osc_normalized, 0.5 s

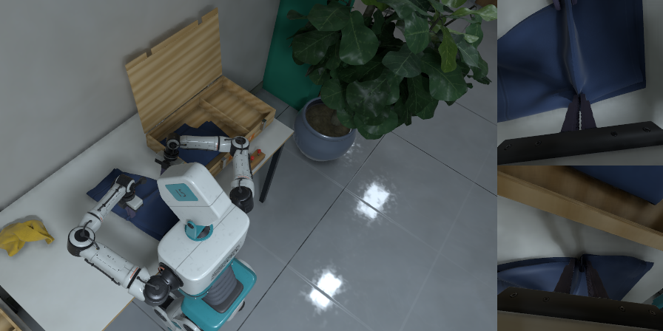R 458 -211 818, -9 33 -94, -98 -19 3, 26. L 446 15 847, -1 1 -100, -100 -5 1, 5. Base. Camera -321 504 2528, 26 -52 -82, -78 -61 13

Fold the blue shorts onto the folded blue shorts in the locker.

[0.001, 0.000, 0.000, -0.001, -0.001, 0.002, 0.68, 0.000, 0.000, 0.000, 0.000, 0.000, 0.000, 1.00, 0.000, 0.000, 0.000]
